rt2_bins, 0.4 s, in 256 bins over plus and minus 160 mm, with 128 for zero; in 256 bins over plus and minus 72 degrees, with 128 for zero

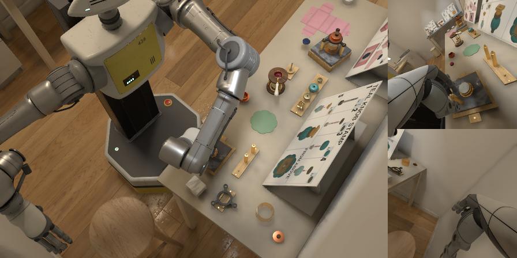R 385 -554 243, 0 0 -100, 100 0 0, 104, tips 9 -10 133, 25 112 135, 7 113 135, -11 113 131. L 465 -55 72, 0 0 -100, 34 -94 0, 23, tips 15 -31 134, 26 -70 135, 7 -70 135, -11 -44 71. Base. Camera 888 -371 1301, -36 26 -89, 71 70 -8

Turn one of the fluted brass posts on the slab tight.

0 128 128 128 128 128 128 0 128 128 128 128 128 128 128 128 128 128 128 128 128 128 129 128 128 213 199 128 128 128 128 128 128 128 128 128 128 128 128 128 128 128
